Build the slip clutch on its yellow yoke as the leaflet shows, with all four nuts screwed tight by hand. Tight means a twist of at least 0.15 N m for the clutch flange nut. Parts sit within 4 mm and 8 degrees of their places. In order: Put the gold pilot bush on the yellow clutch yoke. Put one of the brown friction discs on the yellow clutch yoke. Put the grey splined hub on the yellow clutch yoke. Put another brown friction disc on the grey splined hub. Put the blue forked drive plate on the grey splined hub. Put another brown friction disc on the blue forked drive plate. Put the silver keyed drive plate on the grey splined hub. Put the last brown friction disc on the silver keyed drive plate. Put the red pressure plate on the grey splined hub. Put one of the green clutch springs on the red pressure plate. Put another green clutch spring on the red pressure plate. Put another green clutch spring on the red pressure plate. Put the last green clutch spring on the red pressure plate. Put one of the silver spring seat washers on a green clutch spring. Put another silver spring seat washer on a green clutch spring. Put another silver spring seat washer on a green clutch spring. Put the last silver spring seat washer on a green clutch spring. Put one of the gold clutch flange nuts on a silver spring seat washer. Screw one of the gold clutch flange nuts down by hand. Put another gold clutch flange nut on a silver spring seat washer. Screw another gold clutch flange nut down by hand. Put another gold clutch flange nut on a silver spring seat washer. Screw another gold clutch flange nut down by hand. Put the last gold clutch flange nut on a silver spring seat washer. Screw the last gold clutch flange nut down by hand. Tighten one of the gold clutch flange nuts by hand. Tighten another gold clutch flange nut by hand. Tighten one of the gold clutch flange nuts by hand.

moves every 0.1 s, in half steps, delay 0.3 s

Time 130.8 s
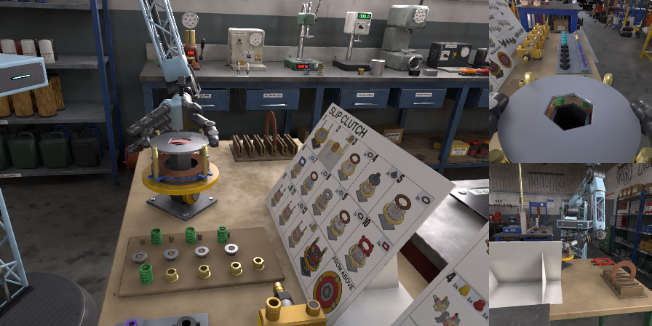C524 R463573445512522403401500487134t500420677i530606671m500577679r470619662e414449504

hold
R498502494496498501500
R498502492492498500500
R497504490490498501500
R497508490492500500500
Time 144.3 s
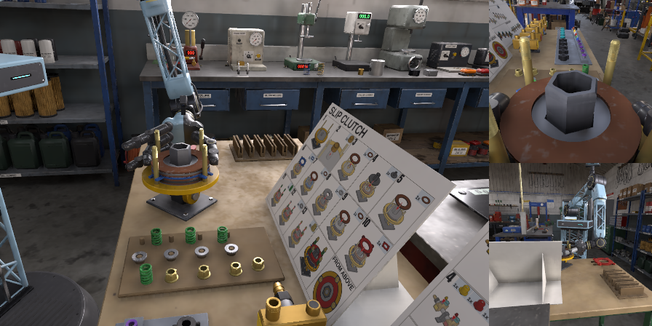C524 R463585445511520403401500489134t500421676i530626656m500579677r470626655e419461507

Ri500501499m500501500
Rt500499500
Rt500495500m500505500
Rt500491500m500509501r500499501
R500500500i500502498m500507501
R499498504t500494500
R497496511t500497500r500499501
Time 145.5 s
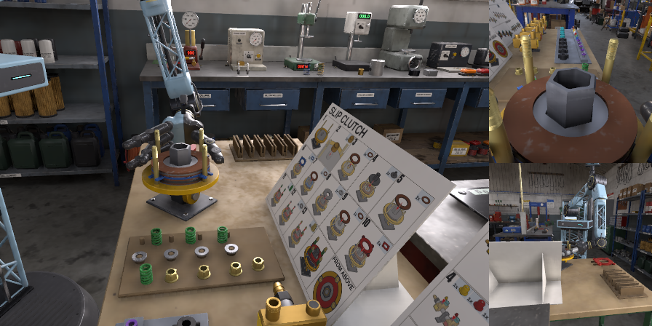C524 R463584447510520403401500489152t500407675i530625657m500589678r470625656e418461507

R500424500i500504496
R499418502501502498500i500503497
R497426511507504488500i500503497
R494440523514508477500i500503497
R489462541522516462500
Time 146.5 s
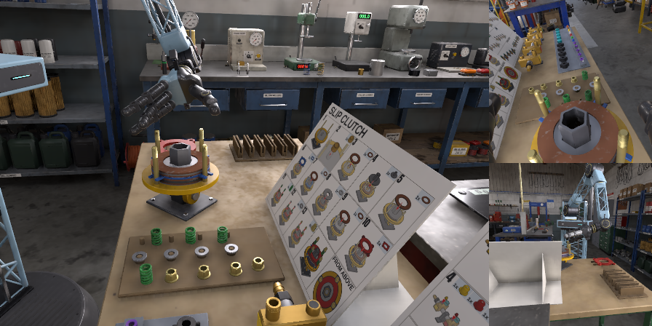C524 R460560455508532406404526501152t500410676i530619662m500588678r470625657e403435503

R484498565538538445500
R484502563538542447500
R485512561538544451500
R486518558536548454500i500506495
R486526557537550457500
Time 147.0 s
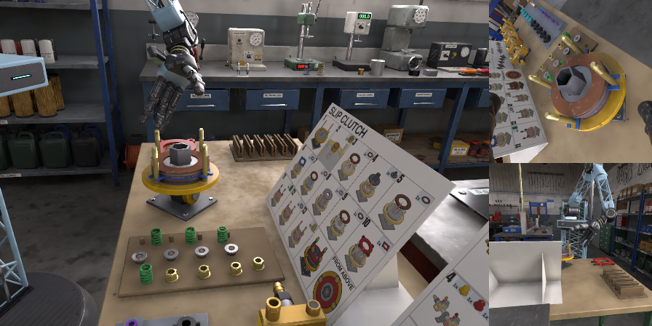C524 R456559473508557418435565539152t500410676i530616664m500588678r470625657e393423502

R486528557538554459500
R483530555537556462500i500505496
R485532555535558464500i500505496
R485532555534558469500i500505496
R485530555535562471500i500504496
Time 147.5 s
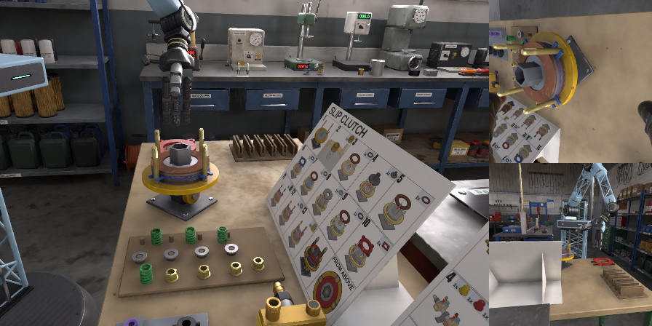C524 R453565489505578437491563577152t500410676i530618663m500588678r470625657e387418501

R485530555536564474500i500503497
R485532555535564477500
R485534555534566481500
R485534555533568486500
R485532555533568492500
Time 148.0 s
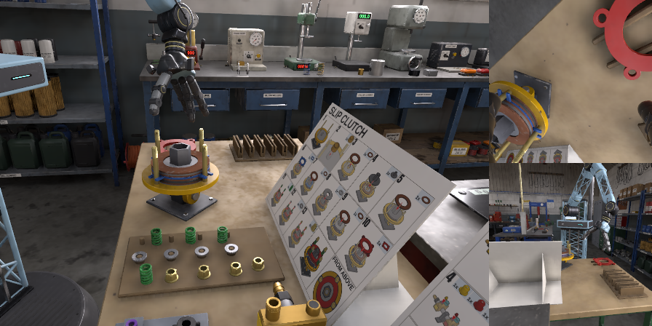C524 R449573505502592461552532580152t500410676i530623658m500588678r470625657e385416501

R486534552534566494500
R489538545528556496500
R489542534522544497500
R492538523516528497500
R497530509508514500500
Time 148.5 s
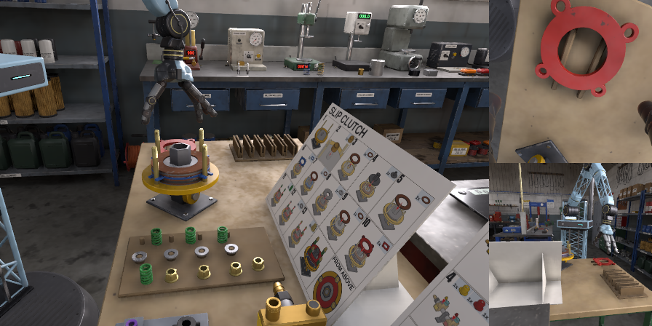C524 R445582520499599488592505539152t500410676i530625657m500588678r470625657e387417499

R498514501504504499500
hold
R498500499
hold
hold
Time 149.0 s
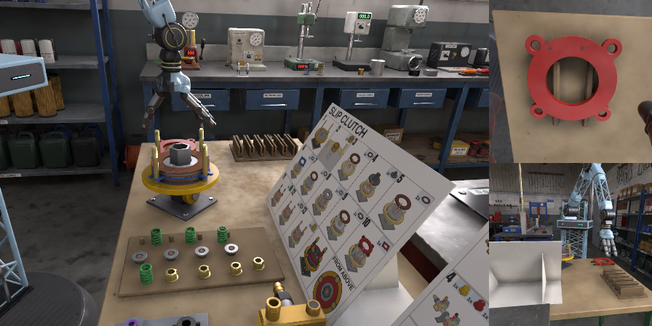C524 R444590525500600499599500517152t500410676i530625657m500588678r470625657e392421499

R500500500
R500504500
R500512500
R501526502501500502500
R503538503
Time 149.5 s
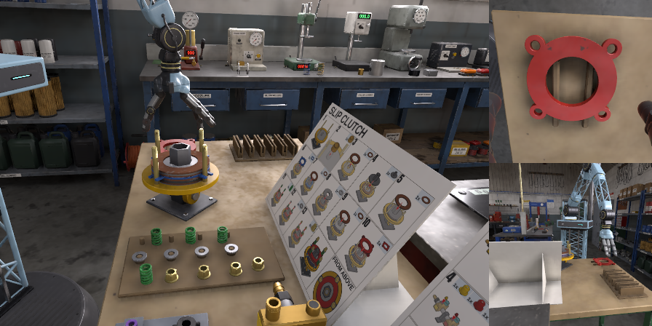C524 R444590525500600500599500517152t500410676i530625657m500588678r470625657e392420499

R503550503
R502554501500498500500
R500554500
R500546500
R500534500
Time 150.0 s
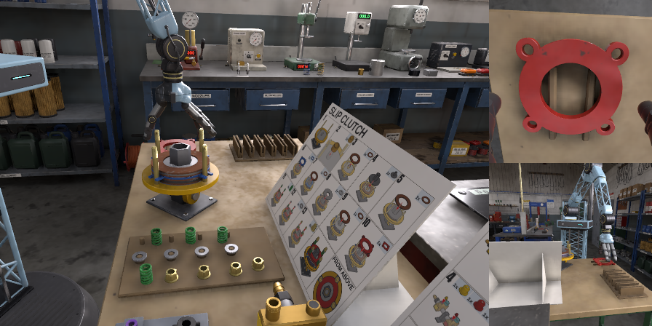C524 R444599526499600500599501517152t500410676i530625657m500588678r470625657e397426501

R500520500
R499512498
hold
hold
R500498500
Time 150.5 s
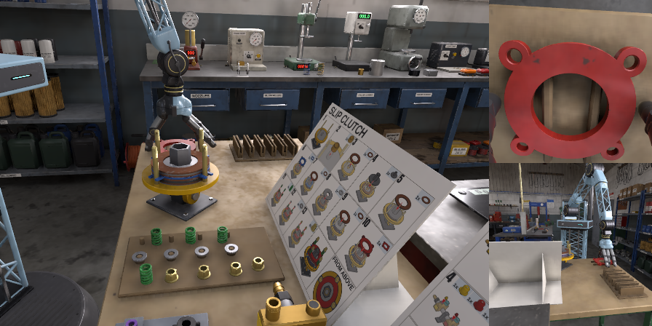C524 R444609526499600500598501518152t500410676i530625657m500588678r470625657e402434504

hold
Rt500503500m500497500
Rt500506500m500494500
Rt500509500m500491500
Rt500510499m500490499
Rt500501500i500499501m500497501r500499501
Rt500507503i500495504m500486504r500496504
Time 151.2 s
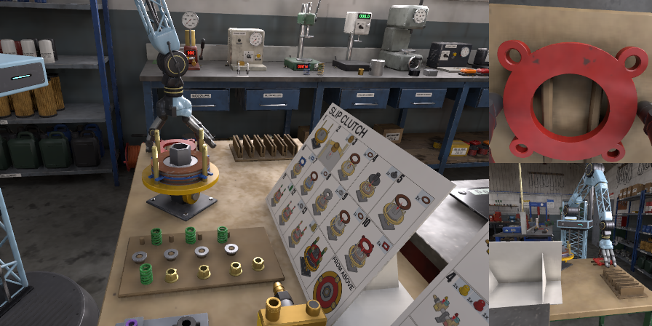C524 R444609526499600500598501518145t500414677i530625657m500583679r470625657e403434504

Rt500517505i500493506m500471505r500493506
Rt500524505i500492506m500462504r500492507
Ri500492506m500464503r500490508
Rt500525503i500492506m500462502r500493505
Ri500492505r500494505
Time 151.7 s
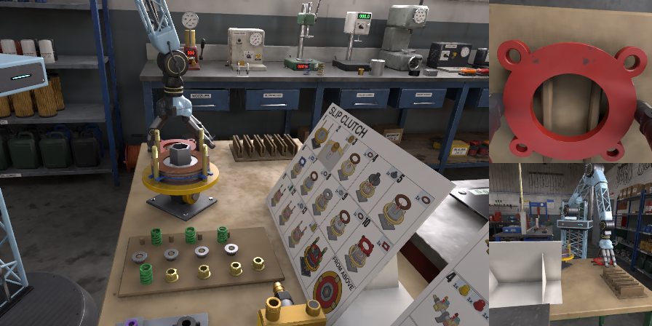C524 R444609526499600500598501518135t500418677i530620661m500577680r470619662e403434504

Rt500524503i500492505r500496503
Ri500492505r500496503
Ri500492505r500498502
Ri500492505
Ri500491504
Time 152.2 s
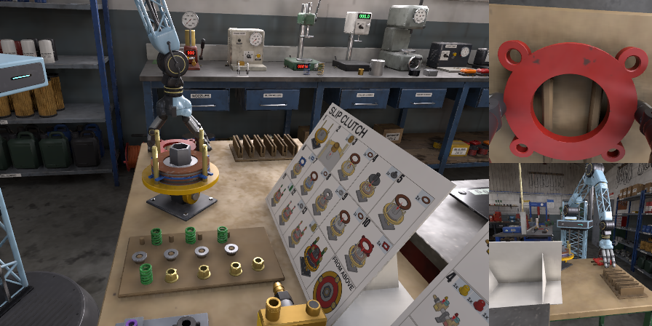C524 R444609526499600500598501518134t500420677i530608669m500577679r470610669e403434504

hold
R500496500
R500488500i500498501
R503468495
R505444488
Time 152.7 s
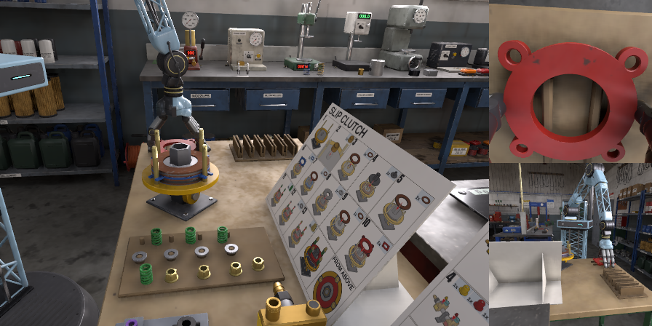C524 R444609526500600500598500518134t500420677i530596675m500577679r470607671e403434504

R512424469
R519408446
R529404422
R536406410
R538412403
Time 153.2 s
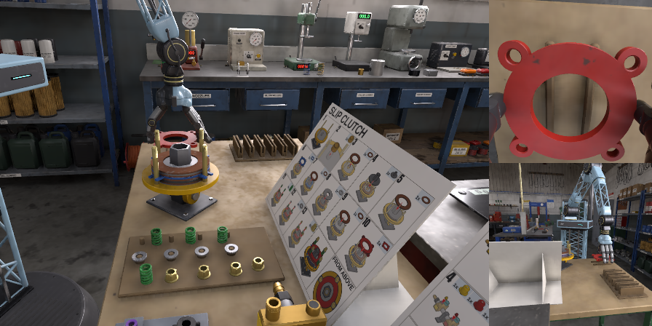C524 R446598522500600500598500518134t500419677i530594676m500577680r470607671e399427499

R538414403
R537414401
R538414403500500500500
R539420401
R540434396
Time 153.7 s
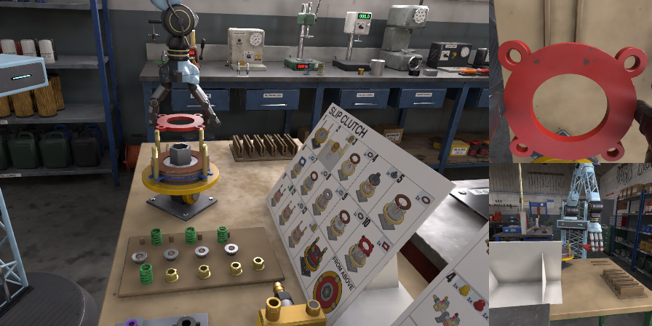C524 R455575498500600500598500518134t500419677i530594676m500577680r470607671e391413479

R542452389
R546470384
R545484384
R541492392
R531496415
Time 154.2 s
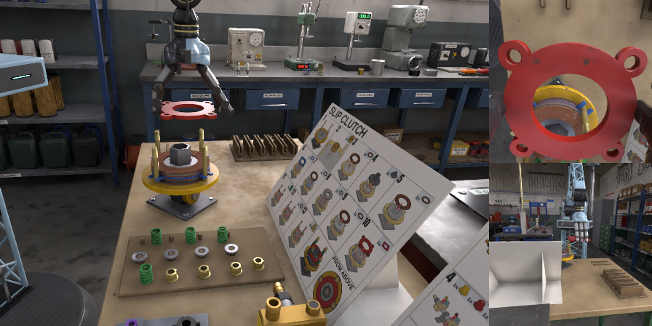C524 R465559471500600500598500518134t500419677i530594676m500577680r470607671e386406463

R520498448
R510500476
hold
R499494498
hold
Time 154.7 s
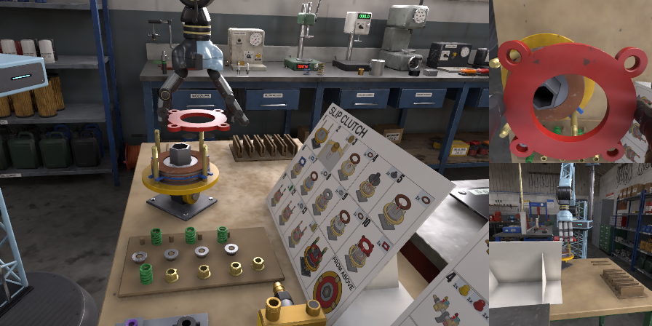C524 R473559449499600501598501518134t500419677i530594676m500577680r470607671e390409452

hold
R493496498
R485500492
R473502485
R463506480
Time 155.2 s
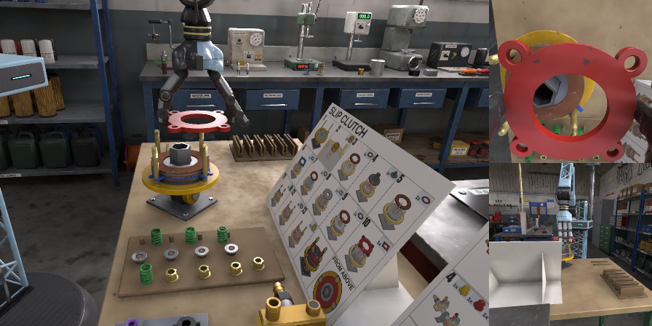C524 R474559449499600500598500518134t500419677i530594676m500577680r470607671e391409452

R460508479
R463510482
R475510487
R485510492
R493512498
